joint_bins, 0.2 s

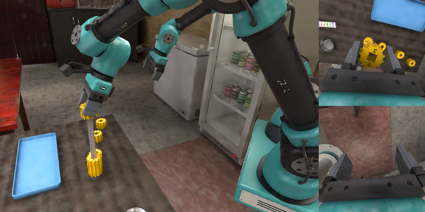R joints -10 36 95 149 -33 -28, 661 -80 255, 37 10 -93, 80 -55 26, 94. L joints 8 25 96 125 -49 79, 609 388 281, 25 38 -89, 83 -55 0, 48. Camera 156 800 602, 40 -79 -46, -88 -48 5

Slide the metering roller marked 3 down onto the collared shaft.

128 128 128 128 128 128 255 129 130 129 126 130 130 108
